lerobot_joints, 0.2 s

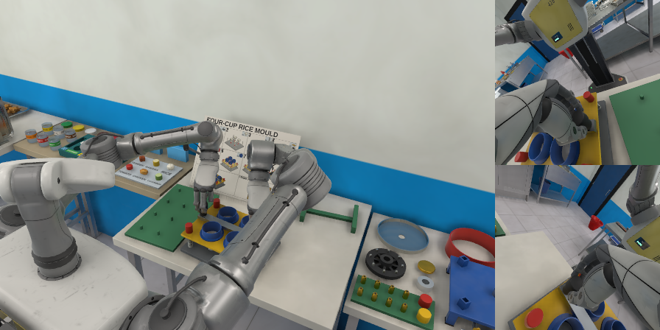R joints 106 31 -117 61 -45 104 10, 604 -110 140, 0 -1 -100, -89 -45 1, 26, tips 15 29 134, 26 72 135, 6 70 134, -11 46 60. L joints 78 42 -58 84 123 -103 -89, 604 112 140, 0 -1 -100, 90 44 0, 26, tips 15 -30 134, 26 -72 135, 7 -72 135, -11 -46 60. Torso joints 664. Base. Camera -171 -496 893, 74 42 -52, 51 -86 3
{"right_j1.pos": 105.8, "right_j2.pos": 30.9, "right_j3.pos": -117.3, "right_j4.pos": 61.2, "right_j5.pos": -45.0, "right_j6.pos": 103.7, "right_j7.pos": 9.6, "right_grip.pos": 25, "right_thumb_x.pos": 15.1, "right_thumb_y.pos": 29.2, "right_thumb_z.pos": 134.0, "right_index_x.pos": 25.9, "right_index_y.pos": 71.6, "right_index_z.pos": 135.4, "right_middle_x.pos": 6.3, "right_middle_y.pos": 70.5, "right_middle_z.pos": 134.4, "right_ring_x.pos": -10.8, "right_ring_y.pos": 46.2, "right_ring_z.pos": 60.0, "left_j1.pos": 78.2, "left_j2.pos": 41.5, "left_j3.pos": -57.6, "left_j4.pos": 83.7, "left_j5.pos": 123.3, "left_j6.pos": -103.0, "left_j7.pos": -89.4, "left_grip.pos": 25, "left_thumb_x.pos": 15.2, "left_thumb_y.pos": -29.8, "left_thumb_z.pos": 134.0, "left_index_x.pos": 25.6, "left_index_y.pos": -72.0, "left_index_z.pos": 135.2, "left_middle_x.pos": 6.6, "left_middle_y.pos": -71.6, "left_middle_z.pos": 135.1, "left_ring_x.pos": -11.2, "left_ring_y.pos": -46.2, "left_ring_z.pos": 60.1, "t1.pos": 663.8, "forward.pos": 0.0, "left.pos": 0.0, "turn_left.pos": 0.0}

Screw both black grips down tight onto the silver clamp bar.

{"right_j1.pos": 105.5, "right_j2.pos": 31.7, "right_j3.pos": -117.1, "right_j4.pos": 61.5, "right_j5.pos": -44.3, "right_j6.pos": 103.1, "right_j7.pos": 11.0, "right_grip.pos": 11, "right_thumb_x.pos": 17.0, "right_thumb_y.pos": 47.9, "right_thumb_z.pos": 129.2, "right_index_x.pos": 24.8, "right_index_y.pos": 62.1, "right_index_z.pos": 132.8, "right_middle_x.pos": 6.9, "right_middle_y.pos": 64.0, "right_middle_z.pos": 132.8, "right_ring_x.pos": -10.8, "right_ring_y.pos": 45.4, "right_ring_z.pos": 60.5, "left_j1.pos": 78.5, "left_j2.pos": 41.1, "left_j3.pos": -57.7, "left_j4.pos": 83.4, "left_j5.pos": 123.2, "left_j6.pos": -104.2, "left_j7.pos": -90.1, "left_grip.pos": 10, "left_thumb_x.pos": 15.2, "left_thumb_y.pos": -41.8, "left_thumb_z.pos": 131.0, "left_index_x.pos": 24.6, "left_index_y.pos": -64.0, "left_index_z.pos": 133.2, "left_middle_x.pos": 6.6, "left_middle_y.pos": -63.8, "left_middle_z.pos": 132.1, "left_ring_x.pos": -11.1, "left_ring_y.pos": -45.5, "left_ring_z.pos": 60.8, "t1.pos": 664.0, "forward.pos": 0.0, "left.pos": 0.0, "turn_left.pos": 0.0}
